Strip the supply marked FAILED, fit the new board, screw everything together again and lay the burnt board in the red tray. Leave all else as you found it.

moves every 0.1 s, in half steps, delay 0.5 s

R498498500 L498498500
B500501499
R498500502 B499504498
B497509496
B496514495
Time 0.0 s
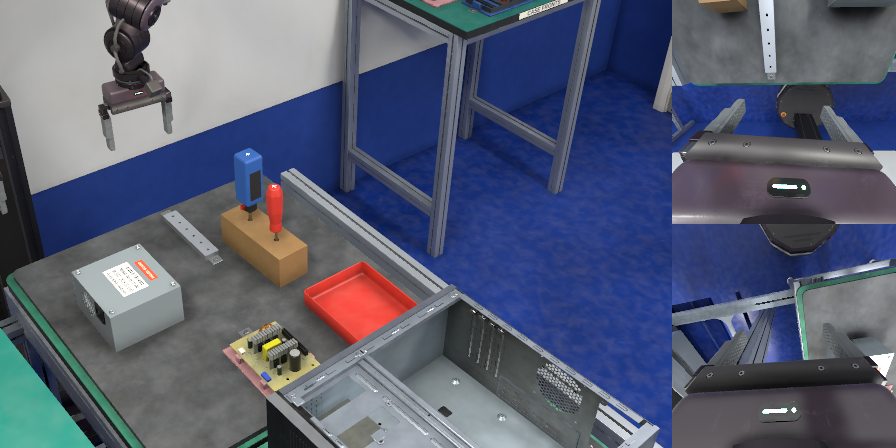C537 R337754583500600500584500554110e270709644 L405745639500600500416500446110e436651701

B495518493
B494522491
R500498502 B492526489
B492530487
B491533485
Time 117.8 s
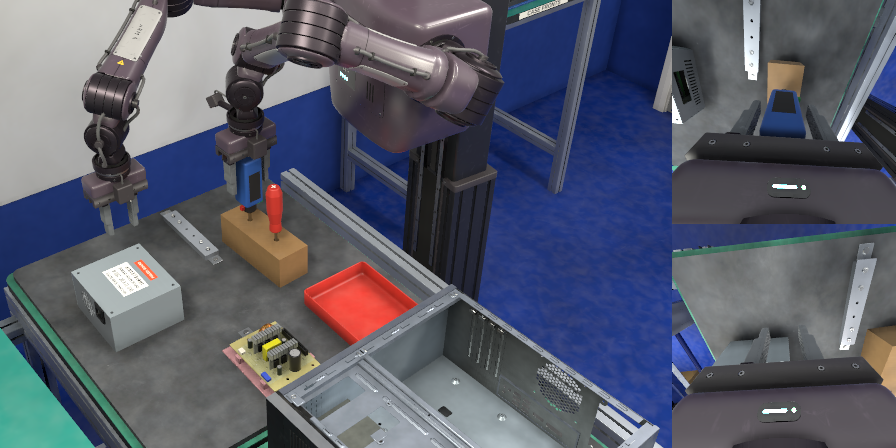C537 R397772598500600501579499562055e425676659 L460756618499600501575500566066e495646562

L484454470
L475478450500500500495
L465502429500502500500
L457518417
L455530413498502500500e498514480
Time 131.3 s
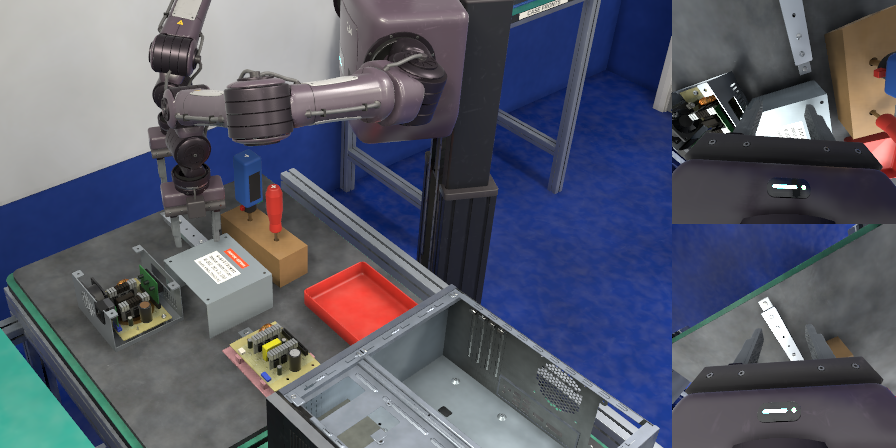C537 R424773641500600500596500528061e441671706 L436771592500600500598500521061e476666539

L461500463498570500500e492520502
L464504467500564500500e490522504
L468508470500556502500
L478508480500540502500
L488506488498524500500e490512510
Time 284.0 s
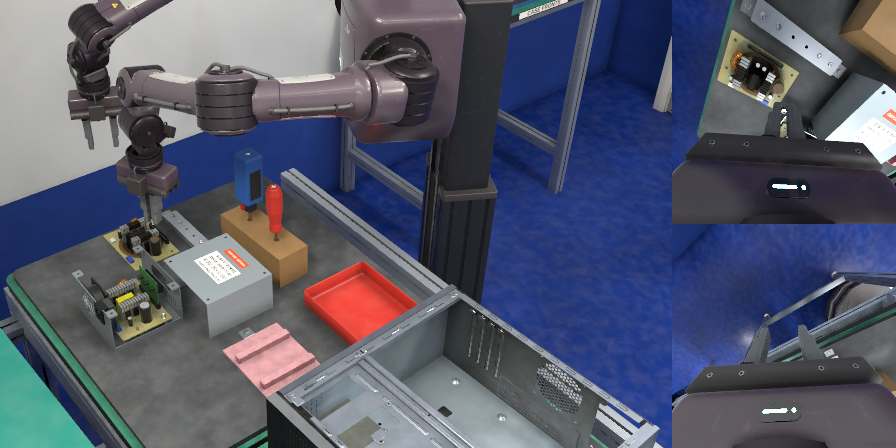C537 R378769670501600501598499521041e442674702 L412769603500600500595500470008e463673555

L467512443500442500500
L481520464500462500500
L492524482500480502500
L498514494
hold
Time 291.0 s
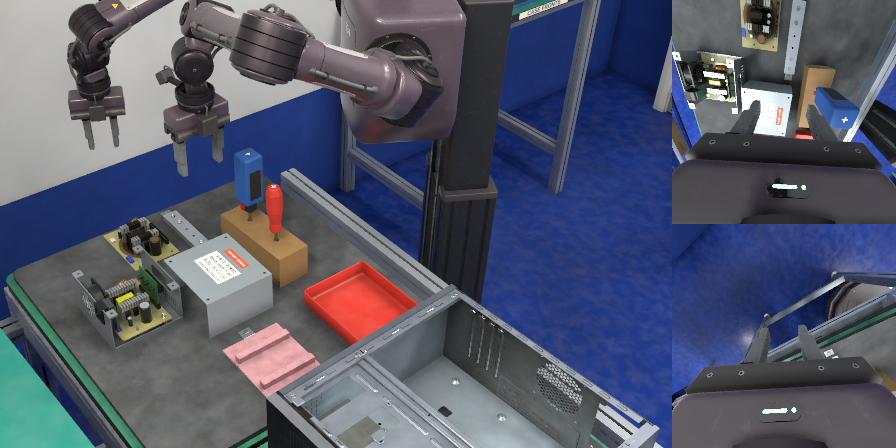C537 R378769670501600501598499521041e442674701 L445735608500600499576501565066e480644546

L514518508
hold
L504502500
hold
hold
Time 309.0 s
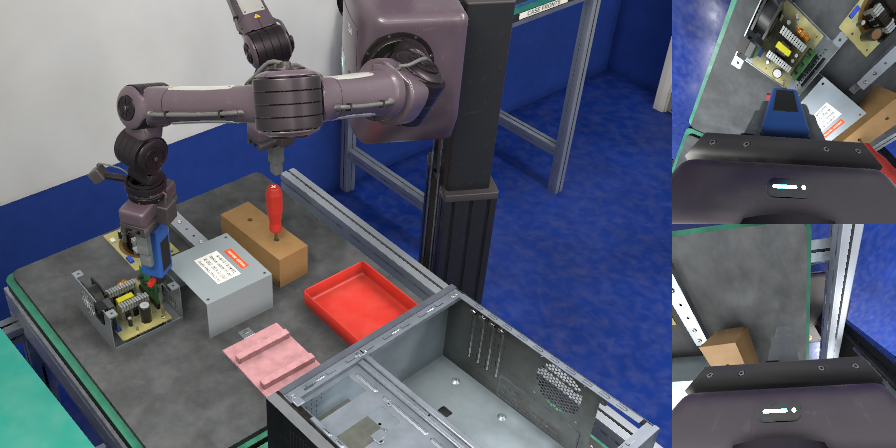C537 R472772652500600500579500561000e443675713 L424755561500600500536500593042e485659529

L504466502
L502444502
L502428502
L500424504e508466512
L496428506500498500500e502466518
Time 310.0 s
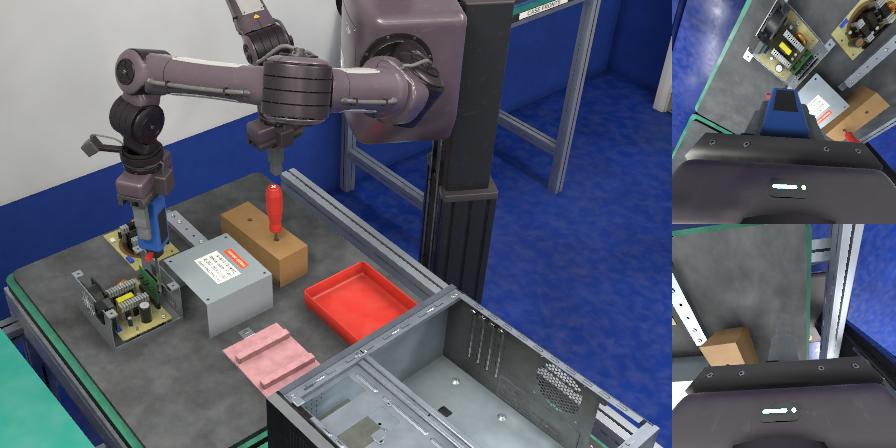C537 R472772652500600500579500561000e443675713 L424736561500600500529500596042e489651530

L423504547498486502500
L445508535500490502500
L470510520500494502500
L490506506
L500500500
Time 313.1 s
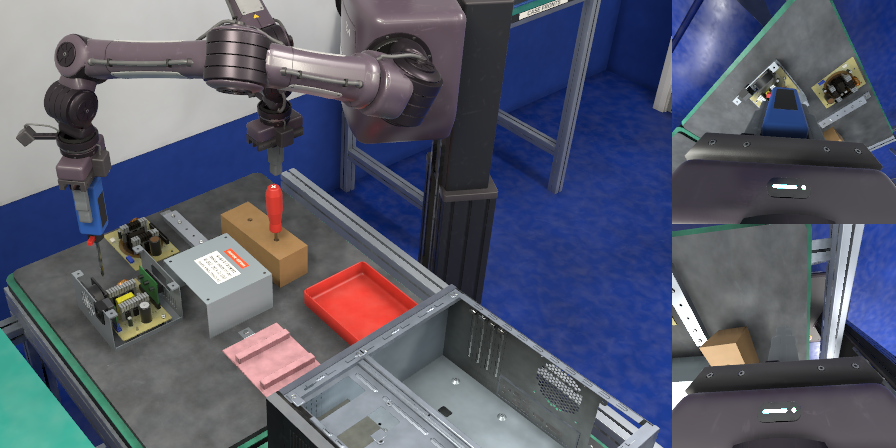C537 R472772652500600500579500561000e443675713 L395746575501600500512500599042e466658556

hold
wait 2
L504510502
L504522502
L504524500
L504518500
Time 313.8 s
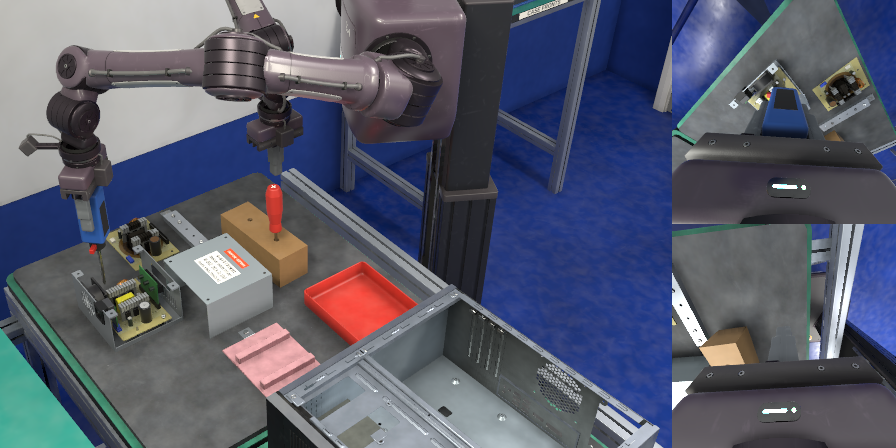C537 R472772652500600500579500561000e443675713 L395748576500600500512500599042e466659556

L504516502e494510508
L504514500e494510508
L502516500e496510506
hold
hold
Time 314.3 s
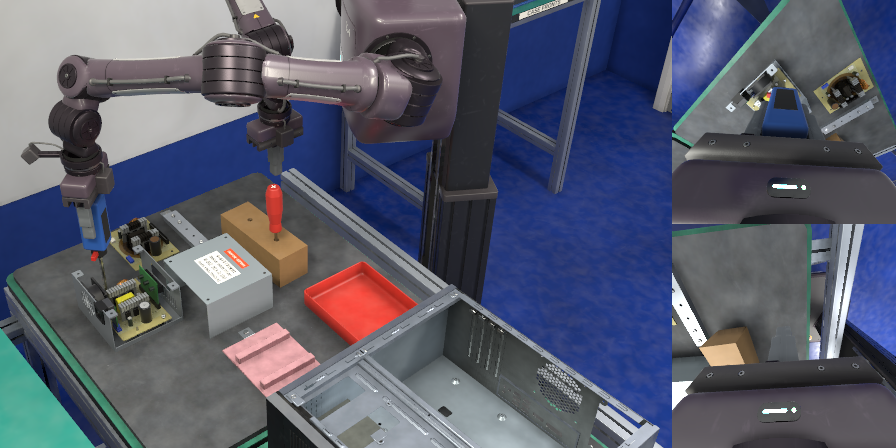C537 R472772652500600500579500561000e443675713 L395753576501600500512500599042e465662556

hold
hold
L504514500500500502500
hold
hold
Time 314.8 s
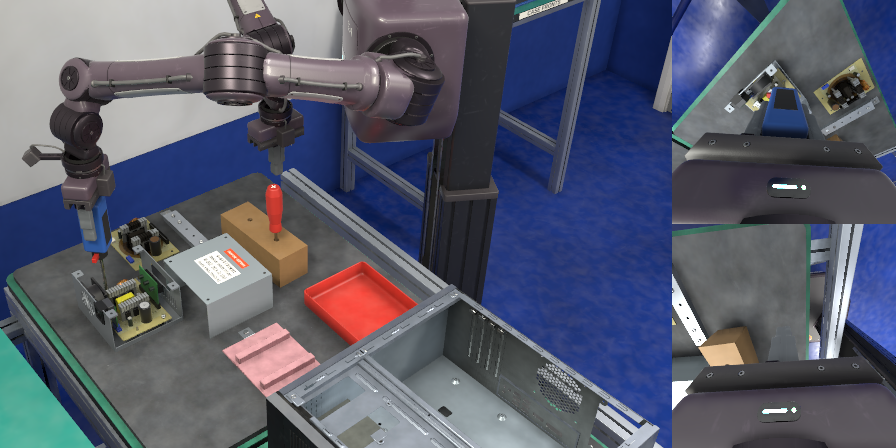C537 R472772652500600500579500561000e443676713 L395753576501600500512500599042e464662557

L502514498
hold
hold
L502514500
hold
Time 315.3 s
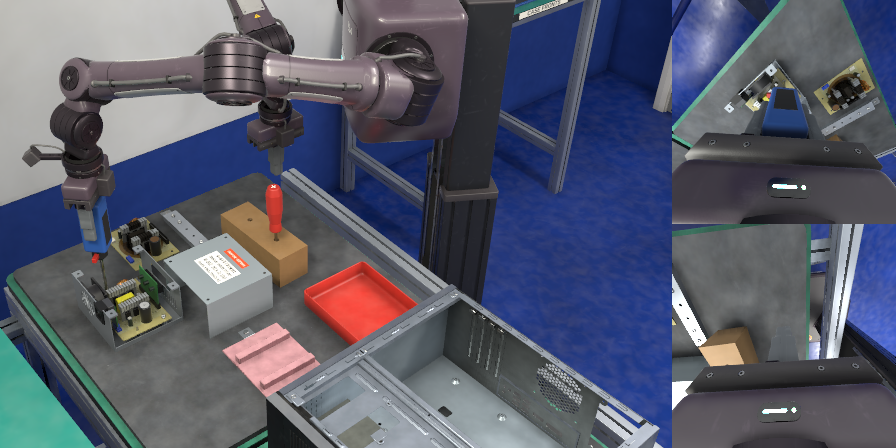C537 R472772652500600500579500561000e443676713 L395753576500600499512500599042e464662557

hold
hold
hold
hold
hold
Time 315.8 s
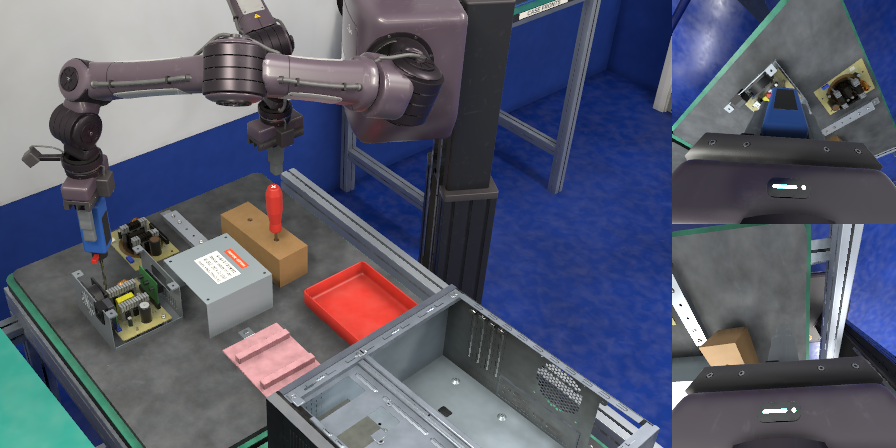C537 R472772652500600500579500561000e443675713 L395754576501600500512500599042e464662557

hold
L504512500
hold
L502512498
L502512498
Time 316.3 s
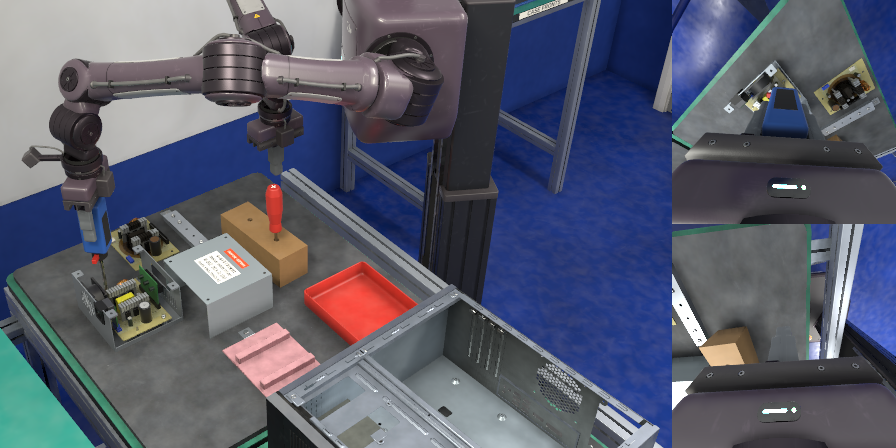C537 R472772652500600500579500561000e443675713 L395754576501600500512500599042e464662557

hold
hold
hold
L502514500
hold
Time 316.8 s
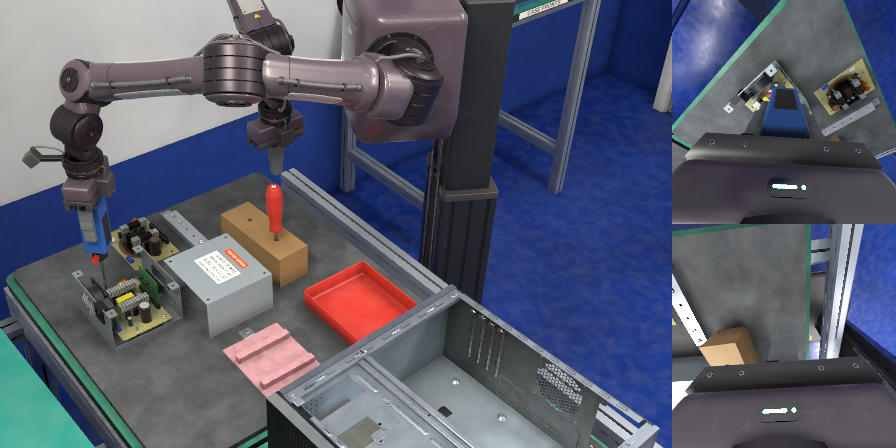C537 R472772652500600500579500561000e443675713 L395754576500600500511500599042e464662557

hold
hold
hold
hold
hold
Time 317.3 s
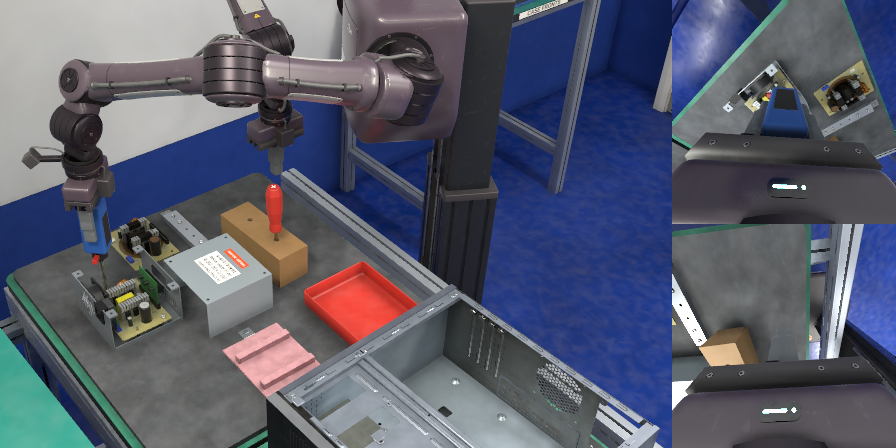C537 R472772652500600500579500561000e443675713 L395754576501600500510500599042e464662557

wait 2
R486494518 L504506500
R467490540 L504500500500502502500
R451492559 L502496500500494502500
R445498567 L502494500500486502500
R453504559 L504482500500488502500
R467508542 L504466500
R486506522 L504446498
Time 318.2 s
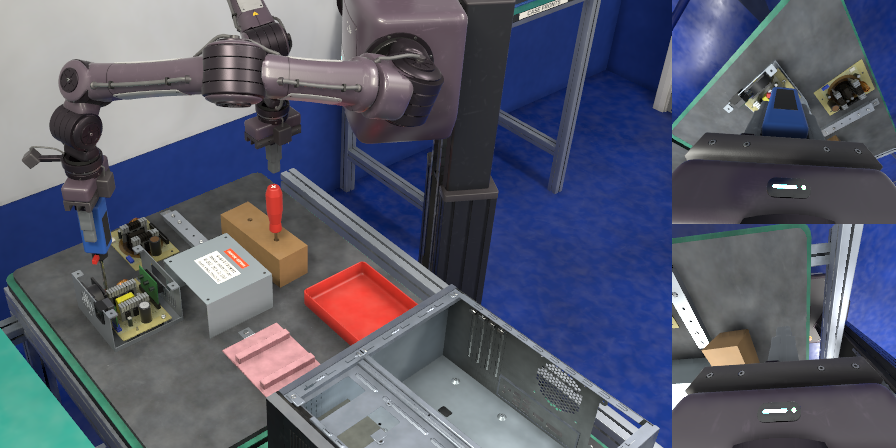C537 R468771656500600500579500561000e446674720 L395754576501600500511500599042e464662557

L504432498
L504426500
L508428502e506466520
L524444512500506500500e512464508
L544462525500514500500e520468490
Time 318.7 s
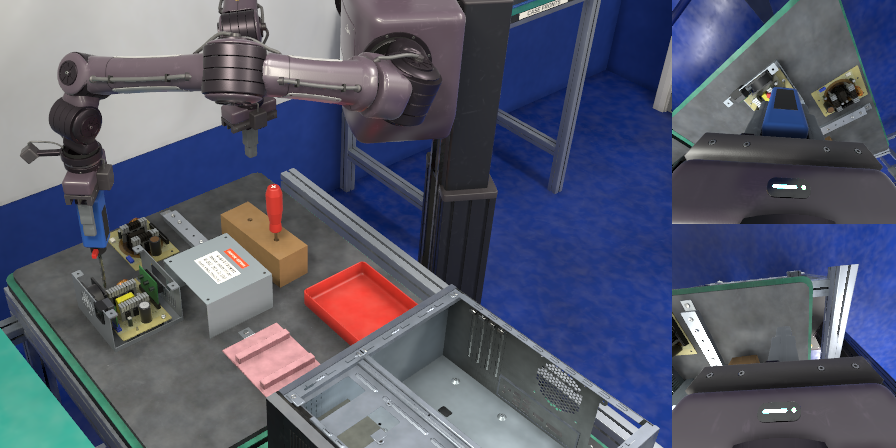C537 R457772669500600500579500561000e454675736 L395748576500600500504500600042e466659555

L567476539500522500500e528464480
L583484547500528500500e532466474
L593492553500532500500e528476472
L593496557500532498500e524484476
L593500555500532498500e518488482
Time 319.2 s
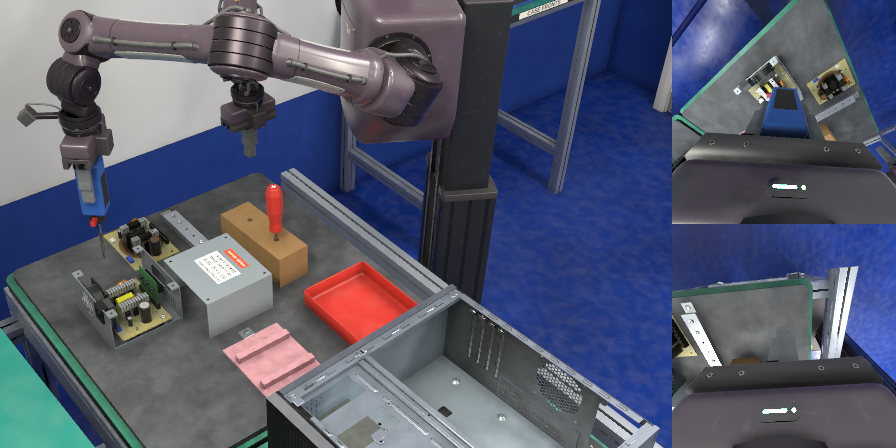C537 R457772669500600500579500561000e454675736 L399732579500600500509500600042e470649555

L593502555500532498500e516492486
L593502557502532500500e512494492
L593504557502532500500e508494498
R502498500 L593506555500532498500e500494504
L591508555500532498500e496494512
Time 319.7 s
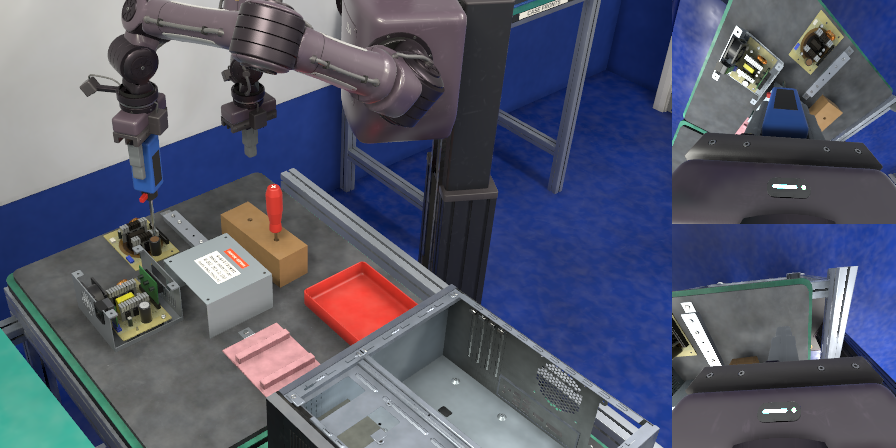C537 R457772669500600500579500561000e454674736 L423730594500600499537501593042e479642547

L585510553500530500500e492496516
L575510547500526500500e490498520
L557510535500518498500e488500518
L538510521502512498500e492502512
L518504510
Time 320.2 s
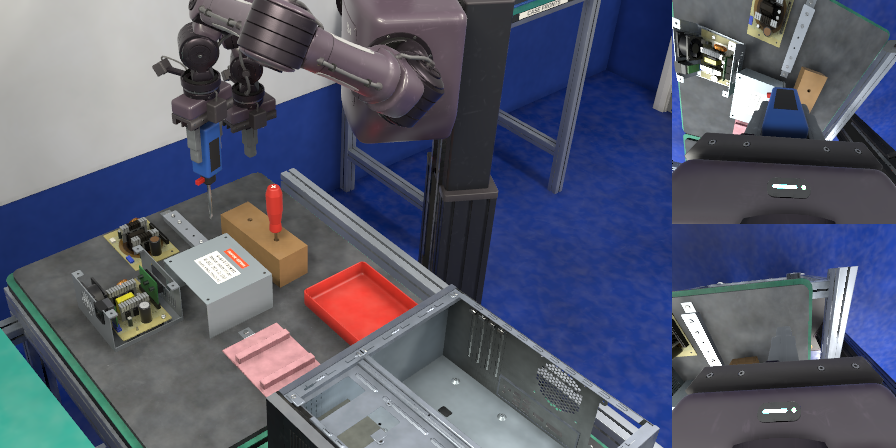C537 R457772669500600500579500561000e454674736 L448732609500600500563501577042e482640547

L506500502
L502498500500500500500
hold
hold
hold
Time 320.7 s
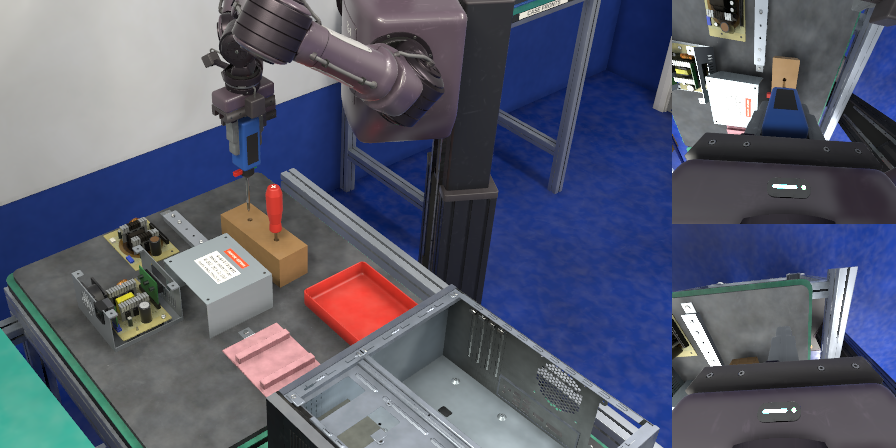C537 R457772669500600500579500561000e454675736 L460735618500600500575500566042e480640550

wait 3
R502498496 L502498498
hold
hold
L502496498
hold
L502500500
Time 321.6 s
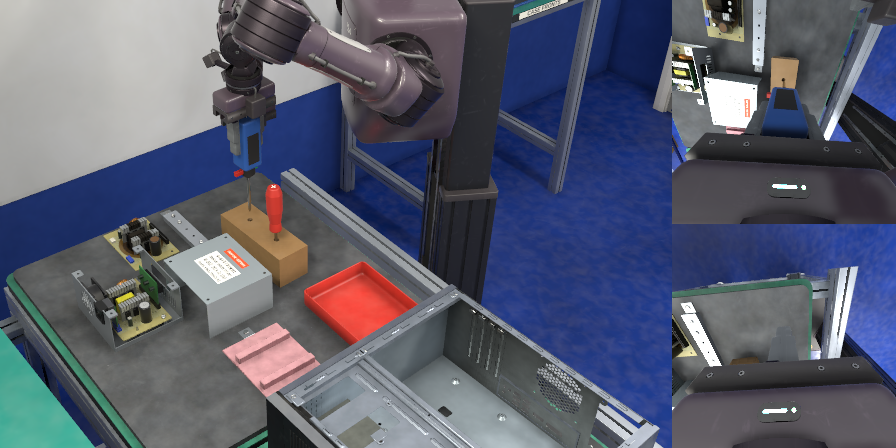C537 R457772669500600500579500561000e454675736 L460735618500600500575500566042e479640550

L502512500
L502524498
L502528498
L502528498
L502532498
L502538500
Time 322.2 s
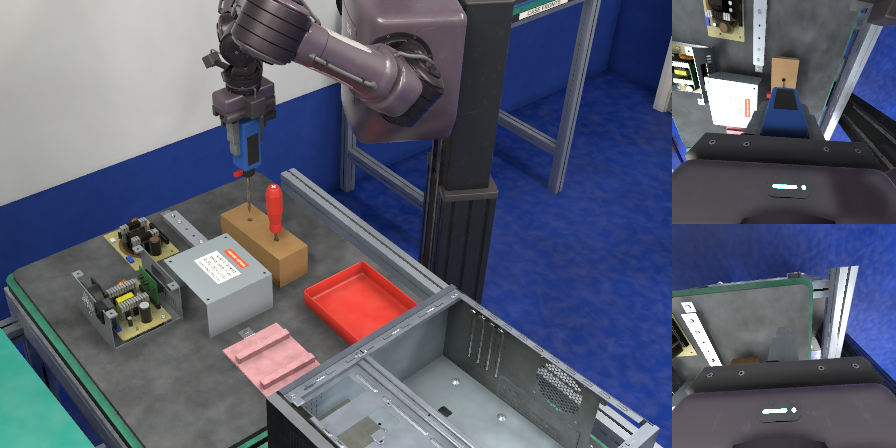C537 R457772668500600500579500561000e454675736 L460736618500600500575500566042e479641550

L502544500
L502548500e480522512
L502540500e484518512
L502528500e488514508
L502512500
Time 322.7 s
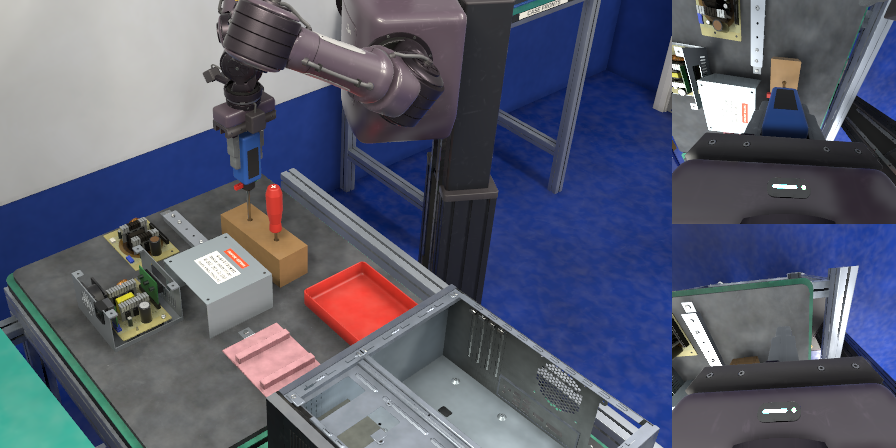C537 R457772668500600500579500561000e454675736 L460745618500600500575500566042e474646552

hold
hold
hold
hold
R502482500 L502500498500500502524
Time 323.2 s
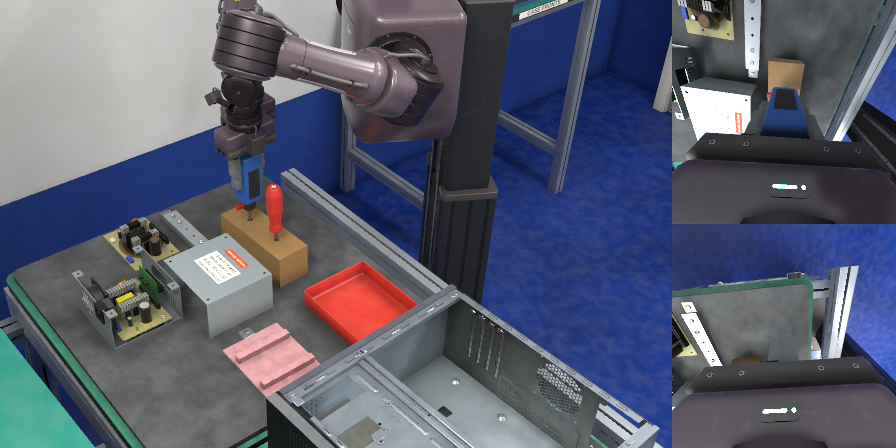C537 R457772668500600500579500561000e454674736 L460756618500600500575500566042e470650554

R502462500
R502446500
R500440498e512456502
R502448498e512446498
R502462498e510462500
R502478500 L504498500
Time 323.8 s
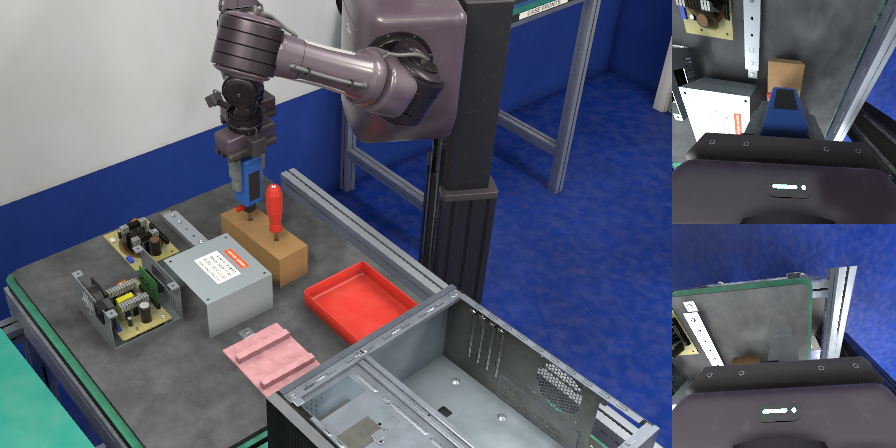C537 R457768669500600500579500561000e454673737 L460756618500600500575500566042e470650554

R502492500 L504494500
L502476500
L502454500
L502434498
L502422498e532462484
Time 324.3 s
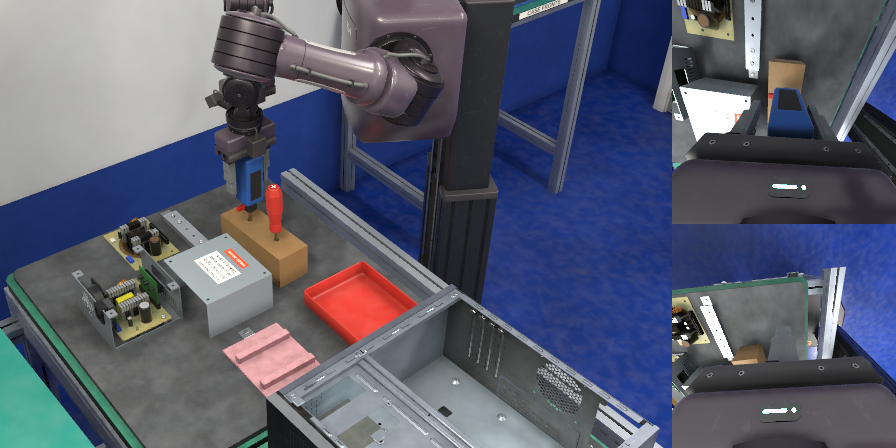C537 R457757669500600500579500561000e458663738 L460756617500600500575501566066e470650554

L504432498e530466488
L504452500e520478494
L502476500
L500492500
hold
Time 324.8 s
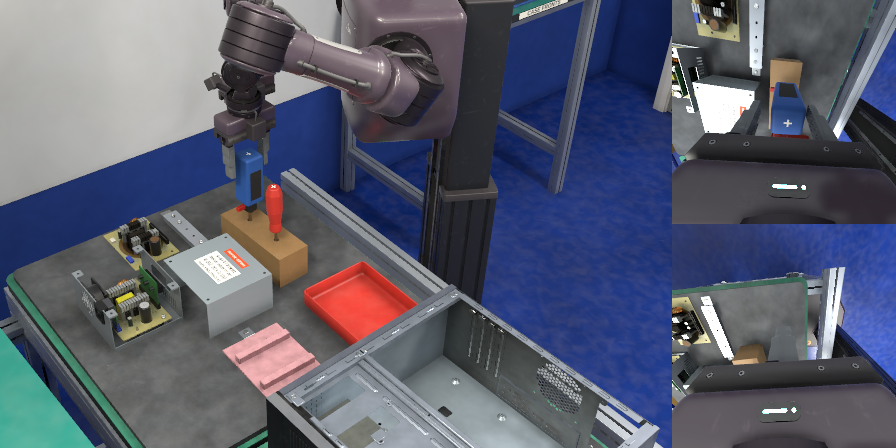C537 R457757669500600500579500561000e458663738 L460743617499600500575501566066e476643551

hold
hold
hold
hold
B500500504
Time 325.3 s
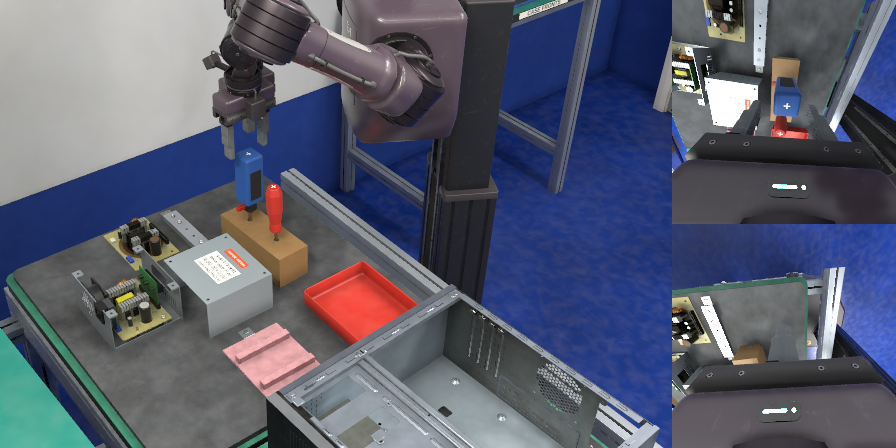C537 R457757669500600500579500561000e458663738 L460736618500600500575501566066e479640550

B500500515
B500500530
B500500545
B500500557
B500500565
B500500568
L504498500 B501500567
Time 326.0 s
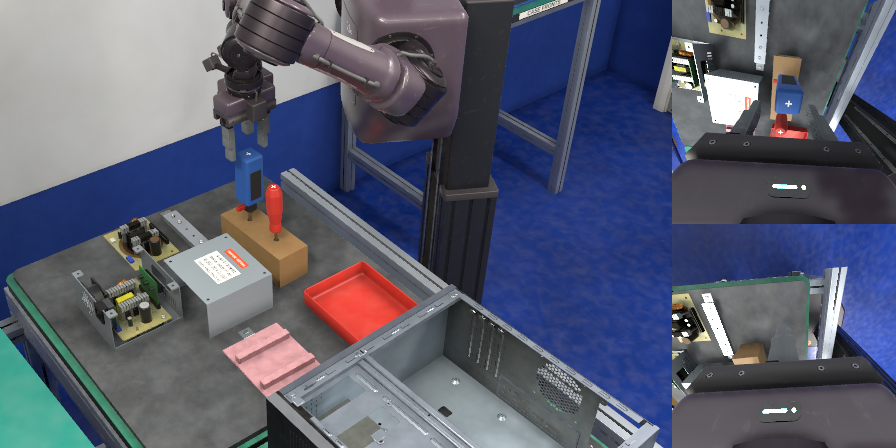C537 R456757665500600500576500565000e453663734 L461736614500600499572501570066e483640548

B501500563
B500500554
B500500541
B500500526
B500500510
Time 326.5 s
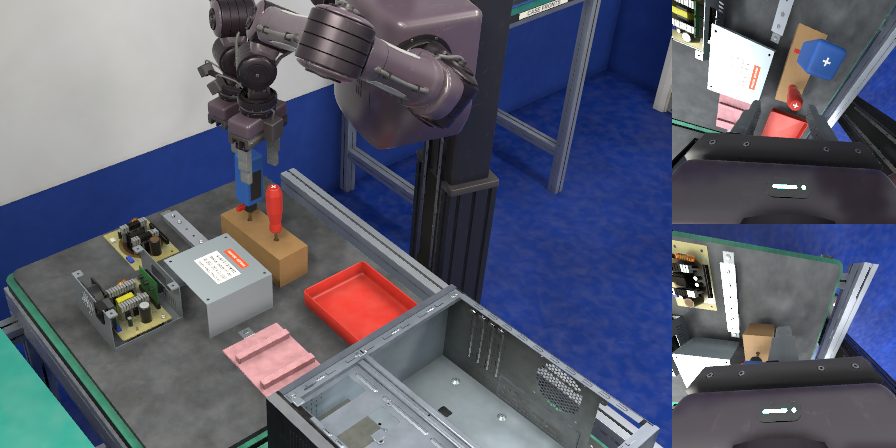C537 R452757643500600500558500581000e433663710 L470736595500600499553501585066e507640536

hold
hold
R478494496500504500500e506482502 L496512488500506500500 B500500501
R452488487500510500540e508476504 L488528470500514500500
R428486473500518500540e504486496 L481544456500520500500
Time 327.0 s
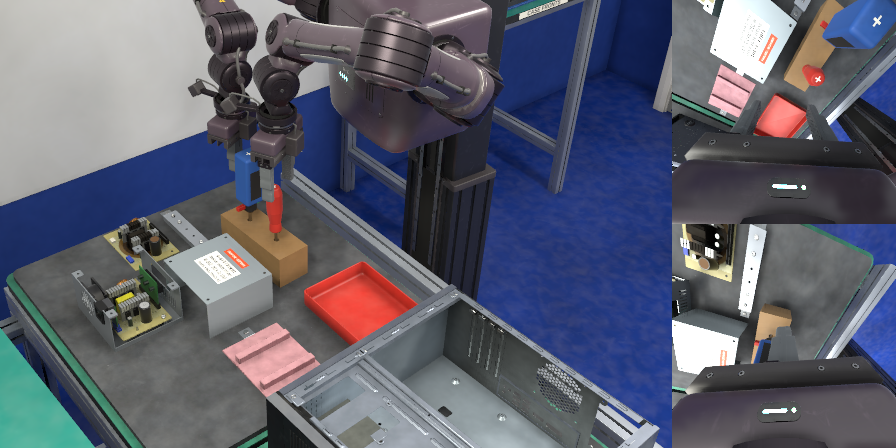C537 R453757631500600500547500588000e425663695 L477736586500600500541501591066e522640533

R417490459500524500540e496498482 L477556446500526500495
R423498437500528500540e491500448 L475564444500528500500
R441506417500530502540 L473566442500528500500
R471520404500530502540 L475568440500528502500
R495532402500526502534 L477568442500528502500
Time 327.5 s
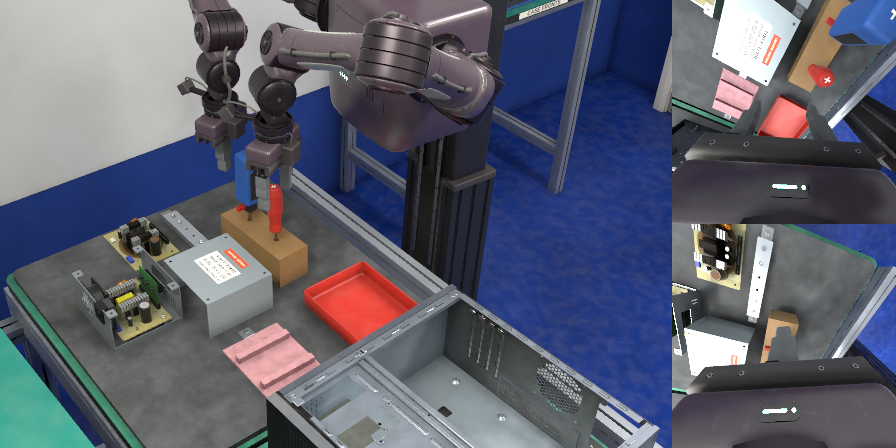C537 R443755628500600500553500585000e426660695 L474742581500600499549501587066e521643531

R511548416500520502500 L479560450500524502500
R519558436498514500500 L481552460500520500500e486544488
R515554466498508500500 L488540474500514500500
R506538488 L494526486500510502500
R504518500 L498510494
